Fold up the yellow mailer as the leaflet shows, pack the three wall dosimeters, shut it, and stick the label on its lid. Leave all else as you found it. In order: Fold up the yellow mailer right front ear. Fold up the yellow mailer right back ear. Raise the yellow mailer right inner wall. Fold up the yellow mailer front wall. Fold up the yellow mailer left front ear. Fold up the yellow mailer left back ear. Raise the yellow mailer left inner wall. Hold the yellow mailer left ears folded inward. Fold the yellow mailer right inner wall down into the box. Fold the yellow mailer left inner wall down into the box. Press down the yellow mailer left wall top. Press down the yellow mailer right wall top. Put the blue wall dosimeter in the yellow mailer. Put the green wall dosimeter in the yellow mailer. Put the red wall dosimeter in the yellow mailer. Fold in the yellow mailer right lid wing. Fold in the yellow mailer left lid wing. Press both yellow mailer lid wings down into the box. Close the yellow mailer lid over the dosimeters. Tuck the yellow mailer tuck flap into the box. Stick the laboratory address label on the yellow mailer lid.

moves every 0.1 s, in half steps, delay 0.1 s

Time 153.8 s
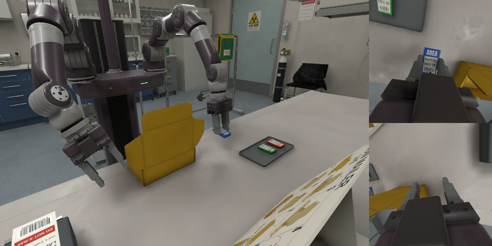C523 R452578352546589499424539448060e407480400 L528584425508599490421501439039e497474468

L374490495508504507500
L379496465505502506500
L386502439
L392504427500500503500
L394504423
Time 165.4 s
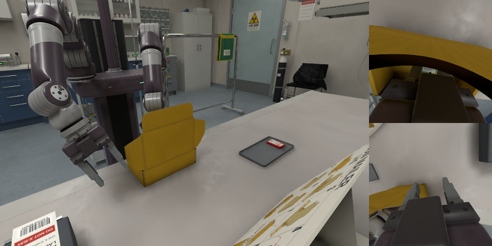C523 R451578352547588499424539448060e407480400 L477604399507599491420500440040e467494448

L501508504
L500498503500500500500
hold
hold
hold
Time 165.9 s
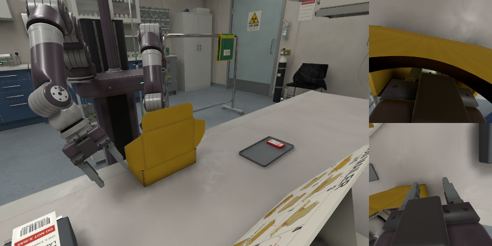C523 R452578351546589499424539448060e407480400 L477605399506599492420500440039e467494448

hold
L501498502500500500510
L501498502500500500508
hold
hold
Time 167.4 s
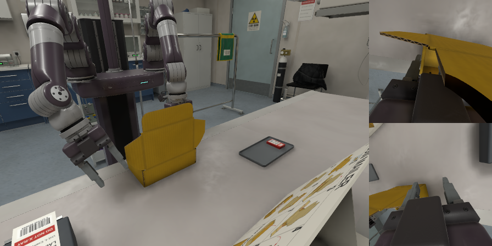C523 R452578352546589499424539448060e407480400 L497582413505600493420500440047e478472459

L606500577
L611502568498500497500
L618506553493502495500
L625508536491502492500
L630508523489504489500
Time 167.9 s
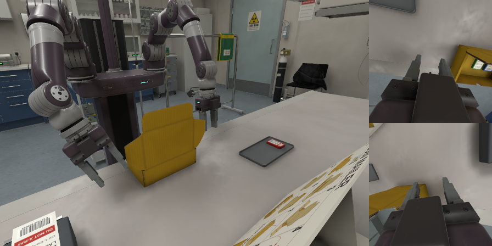C523 R452578352546589499424539448060e407480400 L529583429507599489419499442047e499472470

L629508518487504487500
L629508518486502488500
L632508519485502487500
L632508519485504487500
L629508518486504488500
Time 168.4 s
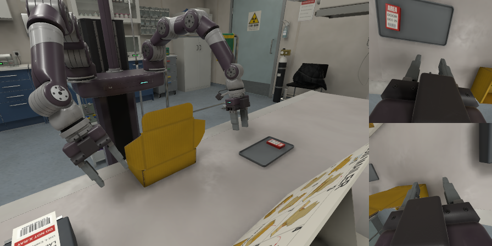C523 R452578352546589499424539448060e407480400 L563586433515596476417499445047e515482478

L628508517486504488500
L628508517485504487500
L614516515485502487500
L574538510485500487500
L534550504487500490500
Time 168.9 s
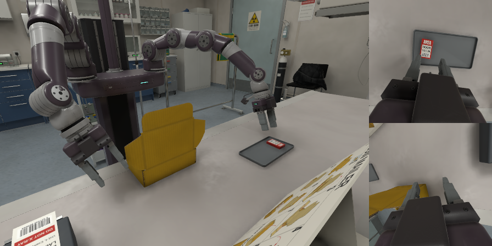C523 R452578352546589499424539448060e407480400 L591589436522591465415500447047e526499485

L511532501492500493500
hold
L498498501
hold
hold
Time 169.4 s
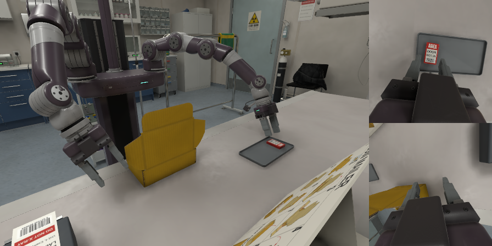C523 R452578352546589499424539448060e407480400 L594595436525588460415500447047e528507487

hold
L497498500
hold
L496498501
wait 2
L503520490500500500509
L507542479500498500500
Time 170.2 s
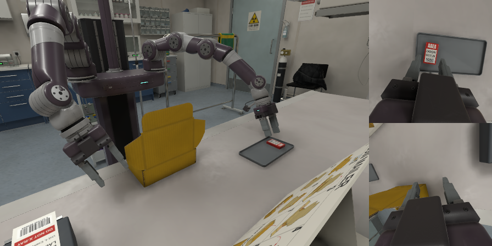C523 R452578352546589499424539448060e407480400 L594595435525588460415500447052e528510486

L510546480
L509532485
L502516493
hold
hold
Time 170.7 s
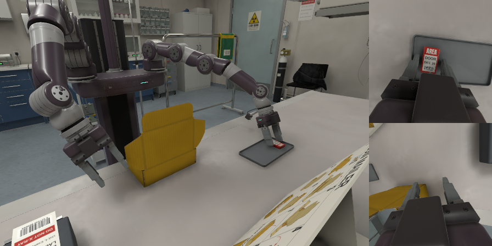C523 R452578352546589499424539448060e407480400 L596605431525589461416500446056e526524485

hold
L498498501
hold
L497498502499500498479
hold
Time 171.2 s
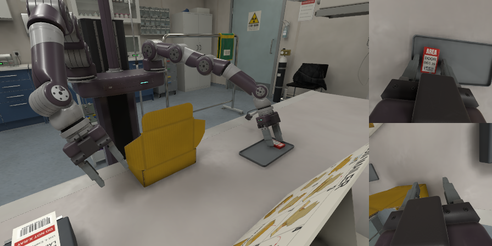C523 R452578352546589499424539448060e407480400 L596604431525588461416500446056e526525485

hold
hold
L495480504501500502495
L493446508505500503500
L481420508507500505500
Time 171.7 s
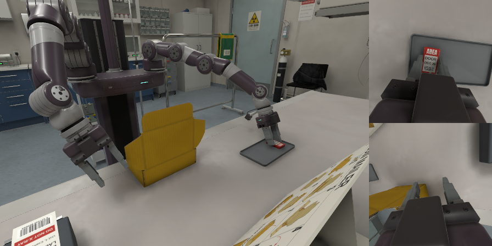C523 R452578352546589499424539448060e407480400 L596604431525588461416500446039e527522485

L454418506511500507500
L423436502513498510500
L394462497514498512500
L374482492514498512500
L370488490514498512500
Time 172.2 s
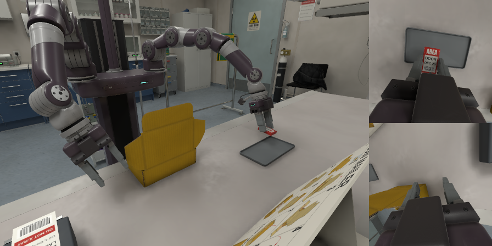C523 R452578352546589499424539448060e407480400 L578587432520593470417500445039e520489480

L370488490514498512500
L370488490514496512500
L370488490514496512500
L370488490514498512500
L370488490514498512500
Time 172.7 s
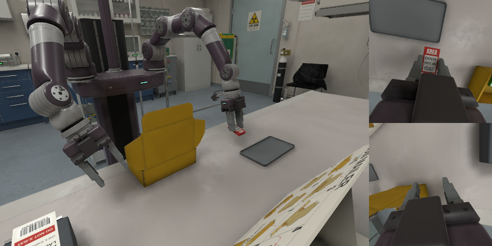C523 R452578352546589499424539448060e407480400 L548585430513597481418500442039e508477474

L370488487514496512500
L374490479513496510500
L379496463509498508500
L387502446
L393504434
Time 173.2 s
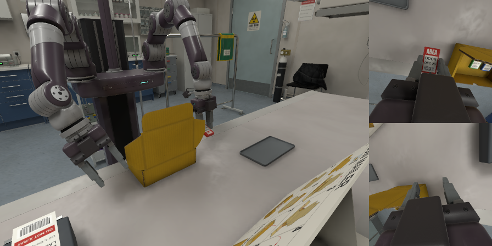C523 R452578352546589499424539448060e407480400 L512583423506600494420501440039e487471464

L395506427
L396508426497500500500
L419506442
L459500471
L489498493
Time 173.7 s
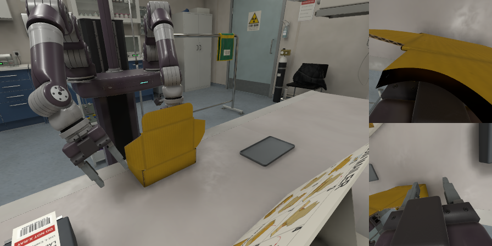C523 R452578351546589499424539448060e407480400 L489585408507600493420501440039e475476457

hold
hold
hold
hold
L502498503
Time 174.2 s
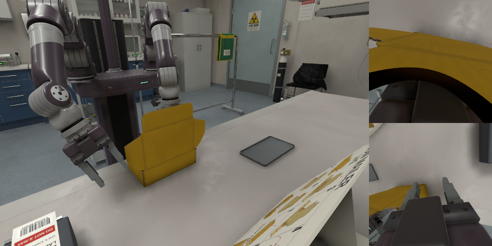C523 R452578352546589499424539448060e407480400 L488585407506600493420501440039e474476456

hold
hold
hold
L500536503
L498572504
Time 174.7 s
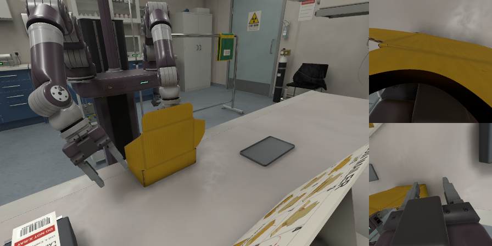C523 R452578352546589499424539448060e407480400 L488585407506600493420501440039e474476456

L498584504
L500574503
L500556503
L500538503
L498526507
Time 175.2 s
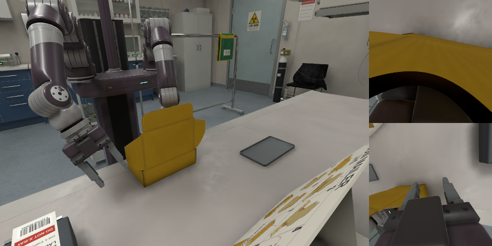C523 R452578352546589499424539448060e407480400 L488602406507599492420501440040e475490452

hold
hold
hold
L500498503500500500500
hold
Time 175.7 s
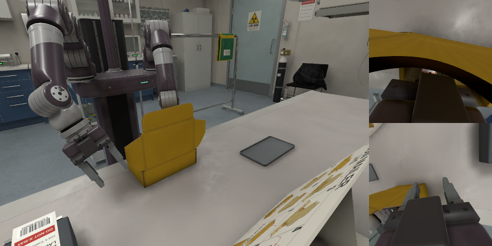C523 R452578352546589499424539448060e407480400 L488605407507599492420500440039e475491452

hold
hold
hold
R511504507501500502487 L500498503500500500510
R522510508502500503500 L501498502500500500508
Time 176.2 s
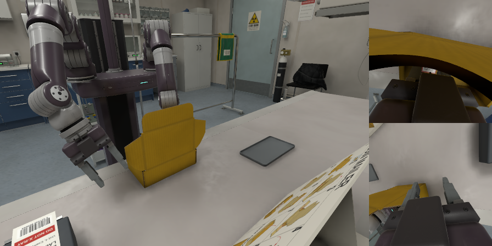C523 R452578352546589499424539448055e407481400 L488604407507599492420501440049e475491451

R529512511505500503500
R527510512505500503500 L501500502
R520508512504500505500 L501506504501500502500
R514508515504500505500 L499514506
R504504515504500502500 L501520504
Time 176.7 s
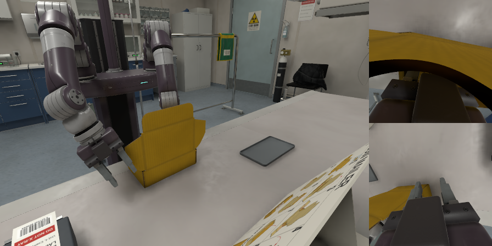C523 R458581354543590503422538450047e411484400 L488606407506600493420501440047e475492451

R494500518504498502500 L500524503
R486500521504498502500
R484500522505498503500
R483500526
R484498528501498502500 L500524503
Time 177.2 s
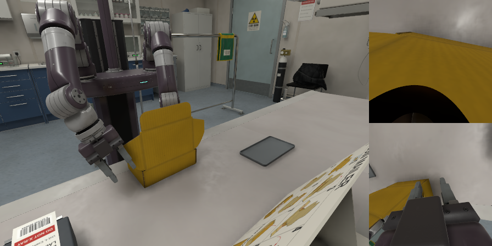C523 R455582359541591507422539450047e412483400 L488606407506600493420500440047e476493451

R489498534
R494498538
R502498544
R509498547
R511498550
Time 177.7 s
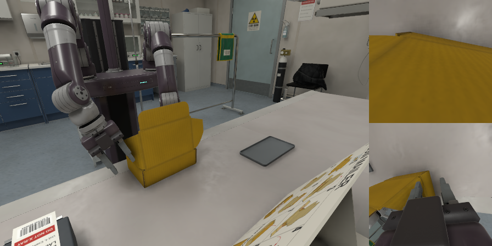C523 R454582368541591506422538450047e411477404 L488606407506600493420500440047e476493451

R511498550
R516498543
R519498528
R507498509
R489498496
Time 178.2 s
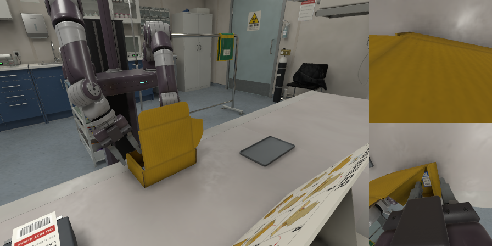C523 R457582378541591507422538450047e414473409 L488606407506600493420500440047e476493451

R474496503
R467492523 L500522503
R475494543 L500502503
R486498554500498503500 L500476503
R503500559499496511500 L501426504
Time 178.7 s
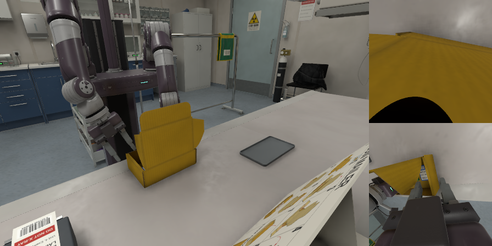C523 R451581383541591507422539450047e411470410 L488606407506600493420501440047e476493451

R513502556496496521500 L507386509497500502500
R521506547494494525500 L533392525491498507500
R530510538494492528500 L562420540484496515500
R533510532494492528500 L589454552478494520500
R533510532494494528500 L605480560473492524500
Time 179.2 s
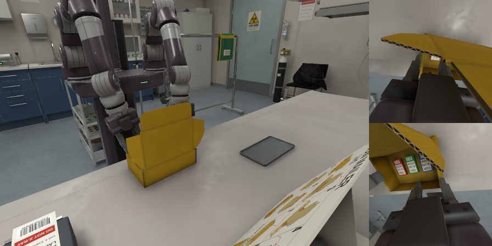C523 R456583395521598505419520445047e421466417 L497583412498599484421489439047e480473460

R532508534492494529500 L610494566470492526500
R528506529494494528500 L601494561471494525500
R516504518496496518500 L562494537481496515500
L521496514
hold
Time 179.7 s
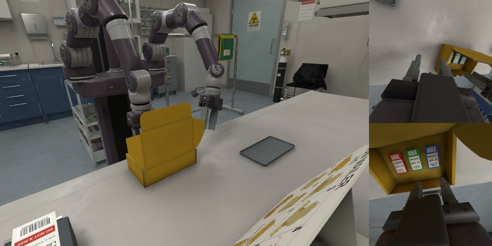C523 R463585402499600501420500440047e434469424 L520581425481591463430461441047e502474477

hold
hold
hold
R498498504 L498500501
L497500502
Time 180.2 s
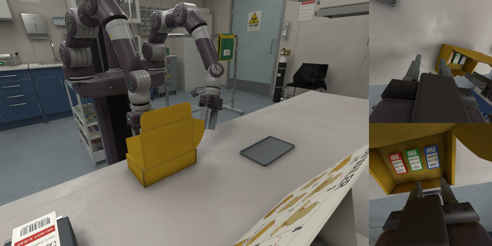C523 R462585402499600501420500440047e434469424 L519581425481591463429462440047e502474477

R497498502
hold
hold
hold
R498532504 L517502474499498498500
R497566505 L537504443495498497500
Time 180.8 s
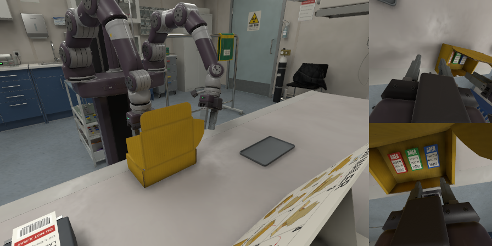C523 R462585402500600501420500440047e434468424 L520581425482591463429462440047e502474477

R497586505 L547504430493498495500
R497582502 L541502429493498495500
R497560502 L511502436
R497538502 L482502445
R497526502 L465500472501500502500
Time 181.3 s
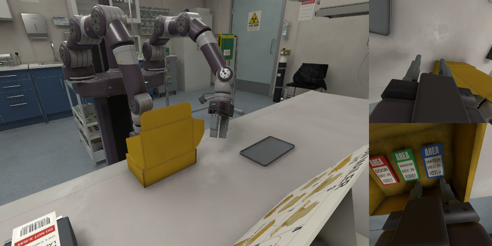C523 R462605402499600501420500440047e439485420 L526583406484590460429462441047e503484469

R497520502 L462498500504502502500
R497520502 L468500515505502503500
R497520502500500500500 L478500520504502505500
L480502523
L477498523
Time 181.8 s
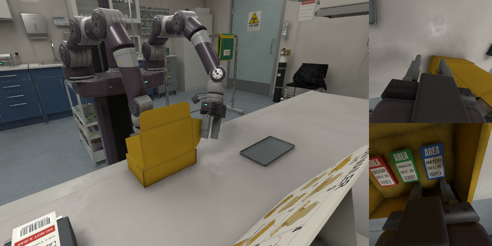C523 R462605402500600501420500440047e440486420 L519583409482591463429461441047e501481468

L470498521
L464498516
L457498511
L451498505
L448498505501502502500
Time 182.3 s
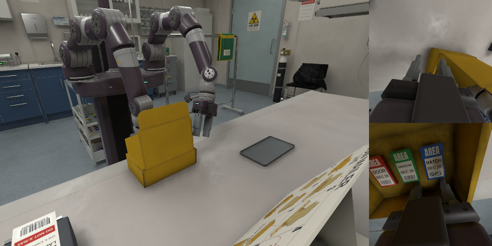C523 R462605402500600501420500440047e440486420 L511583413482591463430462440047e497478470

L447498504
L453498496
L469498489
L496498495
R497516502 L528498503
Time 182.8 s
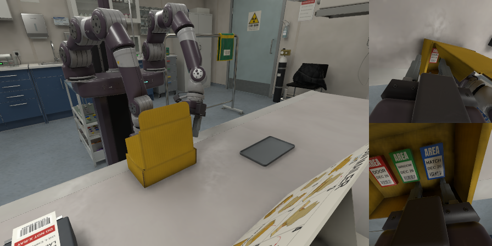C523 R462605402500600501420500440047e440486420 L501583413482591463429462440047e491475469

R497496502 L554500504
R497470502 L562498502
R497428500 L551484500
R493398495 L532468505
R480396480501502492500 L512458506498500501500
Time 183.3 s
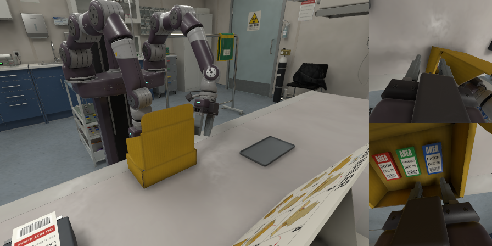C523 R462596402500600501420500440047e438479421 L514581413481591463429461441047e498477470

R463410463505504483500 L497454500500500503500
R447438442507508474500 L491452495501500504500
R438462427508508468500 L489456496501500504500
R431474422507508464500 L493470498
R437472423507508464500 L496488501498502501500
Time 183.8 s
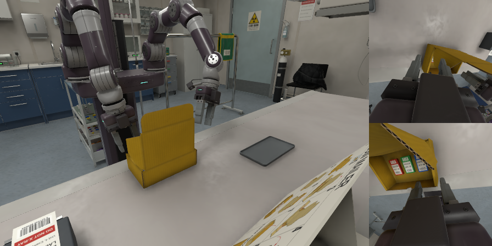C523 R450579389521598505419520445047e420464417 L514570412478590463431459441047e497470473

R465462420505508471500 L498498501
R501454420504504479500
R539460436506502488500
R558472454508500494500
R543486477
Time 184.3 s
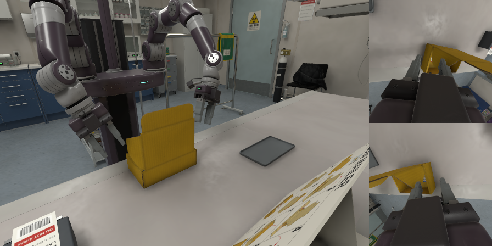C523 R450569368542590510423541451047e407467407 L514569412478590463430459441047e497469474

R516494495
L498498504
hold
hold
hold
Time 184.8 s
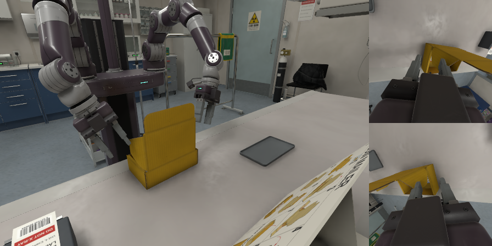C523 R452568367542590510423541451047e408468406 L513569413478590463430459442047e497469474

R529498498499498498500 L495498484500496500500
R553498496499496498500 L490498467499494498500
R548498503 L487498470
R527500509 L486500483
R513498513 L485498491
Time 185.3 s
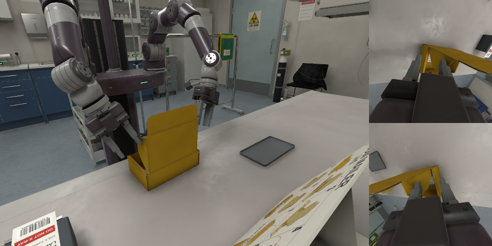C523 R461568367542590511424541449047e412470406 L512569407479590462432459440047e495470471

R505500513 L486500498
R488506527 L476506519
R470514546500498500500 L464514541
R460520556504496502500 L457522552504502505500
R459526555508494507500 L455528550508506507500
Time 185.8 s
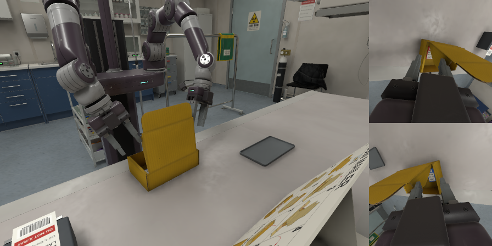C523 R457570375542590511425542449047e411467409 L505572413478590462432458440047e492468473

R463534550509494508500 L460536546511506507500
R465542546512494509500 L465542546512506509500
R468548540509494508500 L469548542509506508500
R474554535507496505500 L474554535507504505500
R481558528 L480560526504502502500
